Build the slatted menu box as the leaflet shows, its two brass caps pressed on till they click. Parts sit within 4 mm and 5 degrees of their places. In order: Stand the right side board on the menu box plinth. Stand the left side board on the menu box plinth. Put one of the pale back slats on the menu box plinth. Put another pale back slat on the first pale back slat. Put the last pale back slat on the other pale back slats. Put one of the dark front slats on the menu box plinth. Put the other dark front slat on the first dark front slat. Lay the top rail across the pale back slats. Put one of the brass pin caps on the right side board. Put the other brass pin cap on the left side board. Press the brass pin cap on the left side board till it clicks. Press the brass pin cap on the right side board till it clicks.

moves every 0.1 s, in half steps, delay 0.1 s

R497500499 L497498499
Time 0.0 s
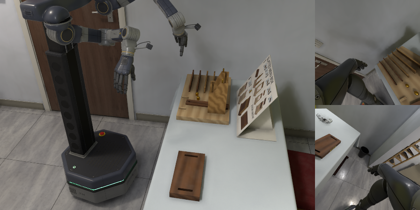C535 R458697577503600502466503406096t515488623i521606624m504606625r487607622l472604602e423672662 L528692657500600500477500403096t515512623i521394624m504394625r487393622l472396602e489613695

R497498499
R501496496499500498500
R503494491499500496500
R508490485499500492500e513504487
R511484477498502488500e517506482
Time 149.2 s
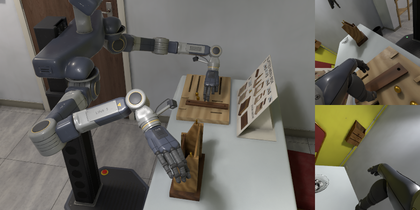C535 R506673417521591464547458422096t515488623i521606624m504606625r487607622l472604602e407658441 L560744619499600499525501597066t515494625i523413626m507413625r490460566l479461560e496687659

hold
L498498500
hold
hold
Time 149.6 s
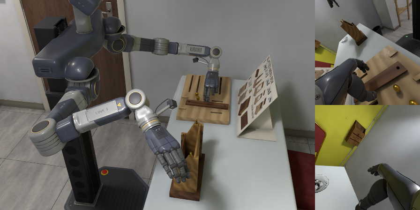C535 R506673417521591464547458422096t515488623i521606624m504606625r487607622l472604602e407658441 L560745619500600499525501597066t515494625i523413626m507413625r490460566l479461560e496687658

L498504500
L498508500
L498506500
L498502500
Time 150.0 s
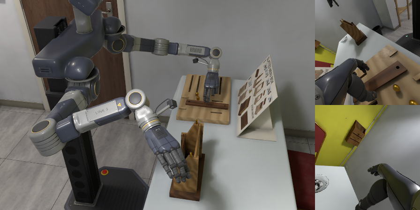C535 R506673417521591464547458422096t515488623i521606624m504606625r487607622l472604602e407658441 L560746619500600499525501597066t515494625i523413626m507413625r490460566l479461560e496687658

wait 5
L498500498
hold
hold
hold
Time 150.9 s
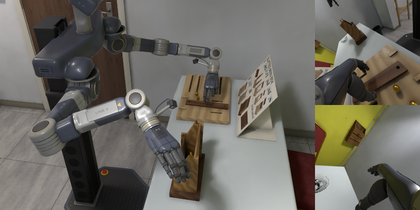C535 R506673417521591464547458422096t515488623i521606624m504606625r487607622l472604602e407658441 L560746619500600499524501597066t515494625i523413626m507413625r490460566l479461560e496687658

L496516500t500496500i500504500m500505500
L496532500
L498540500m500505500
L498538500t500496500i500504500m500505500
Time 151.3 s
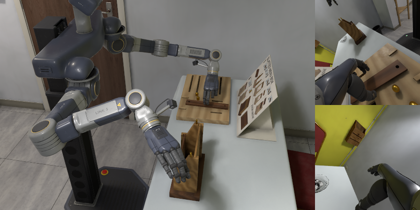C535 R506673417521591464547458422096t515488623i521606624m504606625r487607622l472604602e407658441 L559751619499600499525501597059t515491625i523416626m507417625r490460566l479461560e496690656

L498528500i500504500m500505500
L498516502t500497500i500504500m500505500
Lt500496500i500505500m500505500
Lt500496500i500505500m500505500
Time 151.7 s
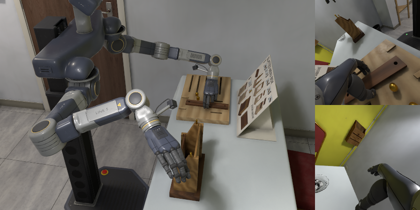C535 R506673417521591464547458422096t515488623i521606624m504606625r487607622l472604602e407658441 L559756619499600499525501597050t515487625i523420626m506423625r490460566l479461560e496691654

Lt500496500i500505500m500505500
Lt500496500i500506500m500505500
Lt500495500i500506500m500506500
Lt500500499i500506500m500501500
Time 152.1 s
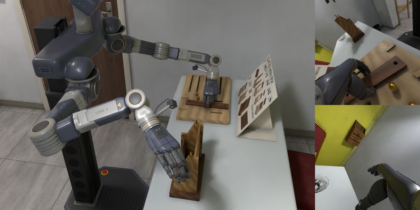C535 R506673417521591464547458422096t515488623i521606624m504606625r487607622l472604602e407658441 L559756619500600499525501597040t515483625i523428626m507428626r490460566l479461560e496691654

Lt500498499i500502499m500502499
L498500500t500491499i500503499m500504498r500500499l500500499
Lt501483498i500505499m500507498r500500497l500500497
Lt501479496i499508498m499509497
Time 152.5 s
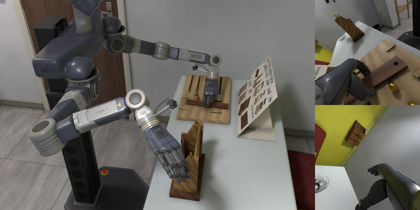C535 R506673417521591464547458422096t515488623i521606624m504606625r487607622l472604602e407658441 L559757619500600499525501597038t515483624i523430625m507430625r490460566l479461559e496691654

L498496500t501481496i499509498r500500497l501499497
Lt501481496i499510498m499510497r500500497l501499498
L498496502l501499498
Lr500500497l500500498
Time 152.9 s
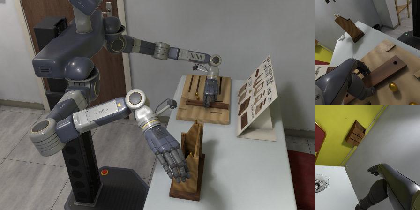C535 R506673417521591464547458422096t515488623i521606624m504606625r487607622l472604602e407658441 L560756619500600499525501597037t515481624i523430625m506430625r490460562l479460555e496691655

hold
Lr500499497l500500498
L498496500
L498488500r500499498l500499498
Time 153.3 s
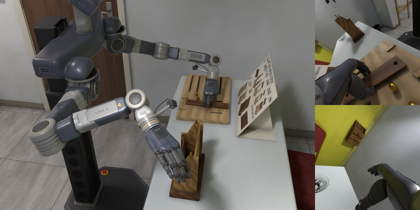C535 R506673417521591464547458422096t515488623i521606624m504606625r487607622l472604602e407658441 L560756619500600499524501597037t515482624i524430626m506430625r490459559l479460553e496691655

L496476498
L493456493500498500500m500510497r500499498e498484518
L490436483500494500500e492480527
L481424468500486500500e483486534
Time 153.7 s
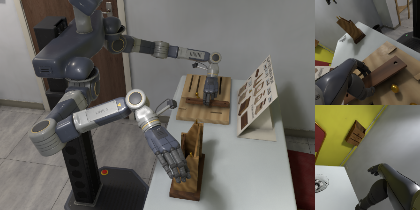C535 R506673417521591464547458422096t515488623i521606624m504606625r487607622l472604602e407658441 L559749617500600500523500597037t515482624i524430626m506430625r490458557l478459551e495688659

L474420450500480500500e479492532
L471422438500476500500e482492526
L470426430500474500500e488492519
L469432426498472502500e493490513
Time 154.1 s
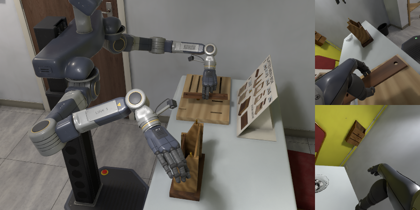C535 R506673417521591464547458422096t515488623i521606624m504606625r487607622l472604602e407658441 L554732606500600500508500600037t515482624i524430626m506430625r490458556l478459551e491686665

L469436422498470502500e501486506
L469440420500468500500e506484501
L469442418500468500500e514480497
L471444416498468500500e523472488
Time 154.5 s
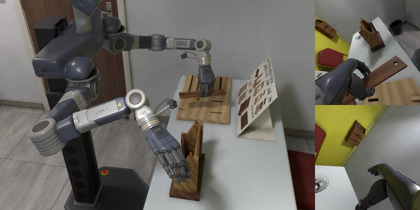C535 R506673417521591464547458422096t515488623i521606624m504606625r487607622l472604602e408658441 L547718589500600500485500599037t515482624i524430626m506430625r490458556l478459551e492682666

L470448414498468500500e528468481
L470450414498466500500e536464471
L472452412498466500500e543460458
L474456408500464500500e548452448
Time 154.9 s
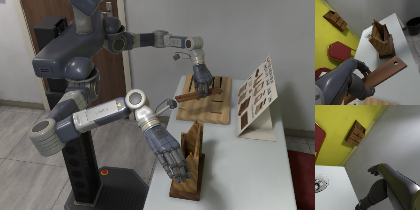C535 R506673417521591464547458422096t515488623i521606624m504606625r487607622l472604602e408658441 L541707570500600500461500592037t515482624i524430626m506430625r490458556l478459551e500674660

L476458408500464500500e549452436
L476462406498464500500e546456426
L476464406498464500500e543452414
L478468406500464500500
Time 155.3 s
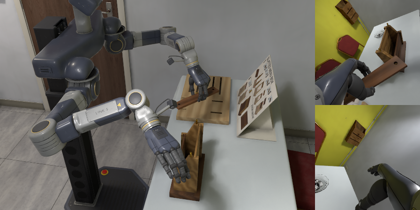C535 R506673417521591464547458422096t515488623i521606624m504606625r487607622l472604602e408658441 L536699549500600500438500579037t515482624i524430626m506430625r490458556l478459551e510663643

L480470403500464500500
L482474403498464500500
L484480403498462498500e508462381
L484486403500462498500
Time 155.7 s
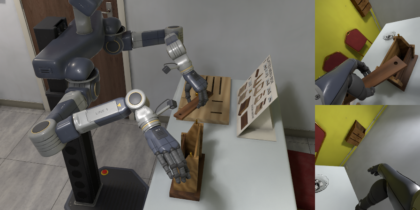C535 R506673417521591464547458422096t515488623i521606624m504606625r487607622l472604602e408659441 L532693527500600500419500559037t515482624i524430626m506430625r490458556l478459551e514655617

L486488403500464500500
L488498403498464500500
L490510407498466498500e463494379
L491524422500472498500e461502397
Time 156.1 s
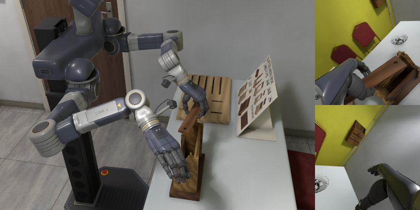C535 R506673417521591464547458422096t515488623i521606624m504606625r487607622l472604602e408658441 L529692505500600500406500534037t515482624i524430626m506430625r490458556l478459551e508652590

L495534442500478498500e463510421
L497534468500488500500
L499524490498496500500
L500510502
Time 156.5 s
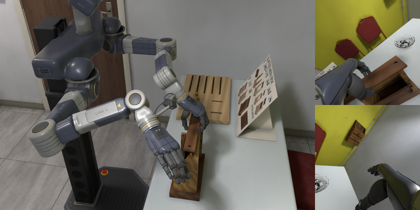C535 R506673417521591464547458422096t515488623i521606624m504606625r487607622l472604602e408658441 L528699494500600500402500521037t515482624i524430626m506430625r490458556l478459551e503654579

L498504504
L498500502500500498500
hold
hold
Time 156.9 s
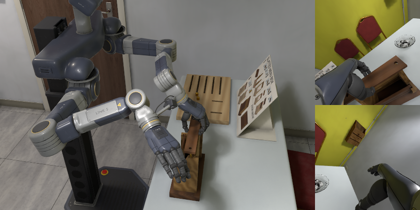C535 R506673417521591464547458422096t515488623i521606624m504606625r487607622l472604602e408658441 L528700494501600500402501521037t515482624i524430626m506430625r490458556l478459551e503655579

L498506504500500498500
L501512506
L500516504500498498500
L500516504
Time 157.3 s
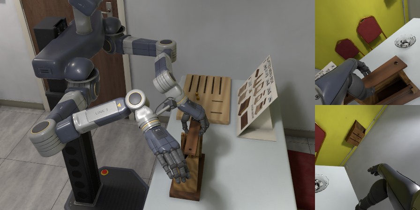C535 R506673417521591464547458422096t515488623i521606624m504606625r487607622l472604602e408658441 L529702494502600500402502521037t515482624i524430626m506430625r490458556l478459551e503656579

L498518502500500498500
L498520502
L498520502
L498516504
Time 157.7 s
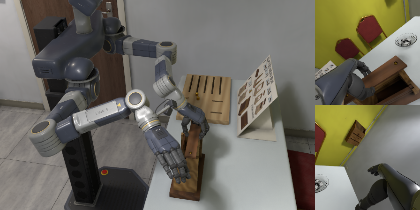C535 R506673417521591464547458422096t515488623i521606624m504606625r487607622l472604602e408658441 L529707494503600500402503520037t515482624i524430626m506430625r490458556l478459551e503659579

hold
hold
L498500502
hold
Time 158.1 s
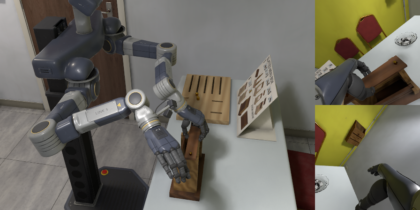C535 R506673417521591464547458422096t515488623i521606624m504606625r487607622l472604602e408658441 L529708494503600500402503520037t515482624i524430626m506430625r490458556l478459551e503659579

Lt501489498i499506498m500506498
Lt500498500i500501500m500501500
Lt500501500i500499500m500499500
Lt500502500i500497500m500497500
Lt500503500i500496500m500496500
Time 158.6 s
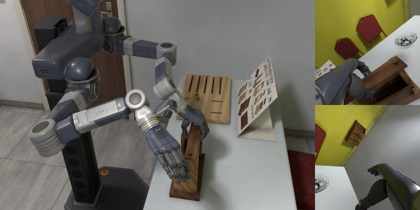C535 R506673417521591464547458422096t515488623i521606624m504606625r487607622l472604602e408658441 L529708494503600500402503520040t515484624i524429626m507428626r490458556l478459551e503659579

Lt500506500i500492500m500492500r500501501l500501501
Lt500512500i500486500m500486500r500503503l500501504
Lt500508500r500501506l500501503
Lr500501505l501501506
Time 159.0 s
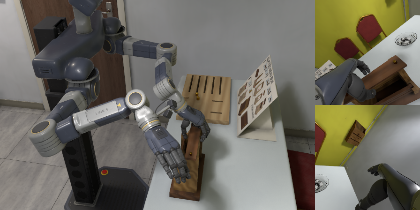C535 R506673417521591464547458422096t515488623i521606624m504606625r487607622l472604602e408658441 L529708494503600500402503520060t515492625i524417626m507417626r490460558l478460554e503659579

hold
Lr500500502l501501504
Lr500500502
Lr500500502l500500501
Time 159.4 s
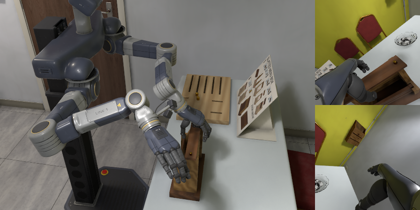C535 R506673417521591464547458422096t515488623i521606624m504606625r487607622l472604602e408658441 L529708494503600500402503520066t515494624i524413625m507413626r490460565l479461559e503659579

Lr500500502
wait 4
L498500504
hold
L498498504
hold
hold
L498488502t500497500i500502500m500503500
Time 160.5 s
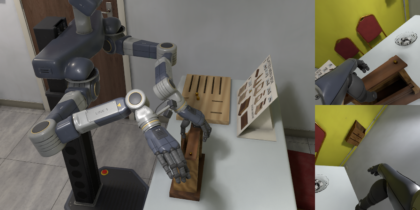C535 R506673417521591464547458422096t515488623i521606624m504606625r487607622l472604602e408658441 L529708494503600500402503520066t515494624i524413625m507413626r490460565l479461560e503659579

L498474502t500489500i500511500m500511500
L499452506t500496500i500502500m500502500e500476504
L503434514498504496500t500491500i500504500m500504499r500499499l500500498e505464514
L519430536493512491500t500497500i500504500m500504500r500500501l501500500e525468552
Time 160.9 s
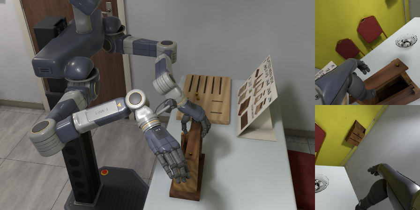C535 R506673417521591464547458422096t515488623i521606624m504606625r487607622l472604602e408658441 L529699495504600499402504521054t515487625i524418626m507418625r490460565l479461559e504654581

L535438561491518487500t500497500i500505500l500500501e538480589
L549446580488522483500t500498500i500502500m500501500l500500501e540484611
L550464590488526481500t501490499i500504500m500504499r499499498l500500499e533498628
L550470592488528481500t500498500i500502500m500502500r499500500l500500499e522502633
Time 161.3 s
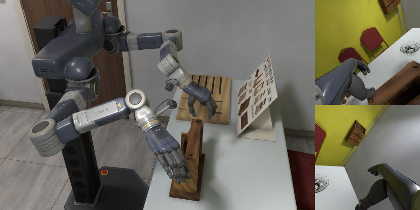C535 R506673417521591464547458422096t515488623i521606624m504606625r487607622l472604602e408658441 L540688510515598489409518536043t515481624i524423626m507423625r490460566l479461559e512651605

L548478594490526481500t500501500i500501500m500501500l500500501e509514632
L547486596490526483500i500499500r500500501l500500501e497524629
L545494598493526485500m500499500e483524632
L543500601493524485500t500501500e471526627
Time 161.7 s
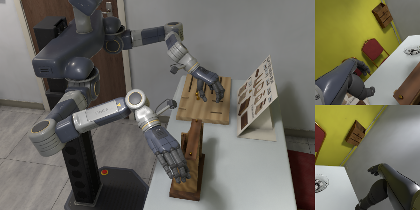C535 R506673417521591464547458422096t515488623i521606624m504606625r487607622l472604602e407658441 L551684530525594479421533552043t515482624i524424626m507424625r490460566l478461560e512654634

L539504603493524485500e462534616
L535508603495524486500e453528608
L533512604497522488500
L527520604499520488500
